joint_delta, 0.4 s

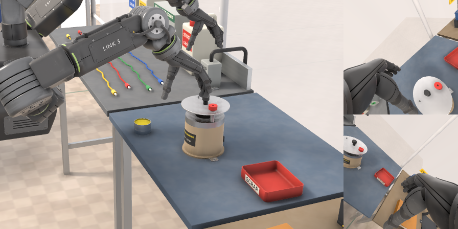R joints 38 121 -12 114 116 -69 15, 370 -419 341, 0 0 -100, 100 0 0, 81, tips 13 -10 103, 17 89 104, 3 77 105, -11 82 103, -23 85 87. L joints 137 -7 -121 61 115 -68 61, 571 -95 336, 0 0 -100, -100 0 0, 81, tips 13 10 103, 18 -89 104, 3 -90 105, -11 -90 102, -24 -88 86. Torso joints 679. Base. Camera -124 -1529 836, 35 84 -41, 93 -37 2

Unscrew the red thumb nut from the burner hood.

R500500500500500500500479t500500500i497500500m502459460r502451456l505448466 B500500500
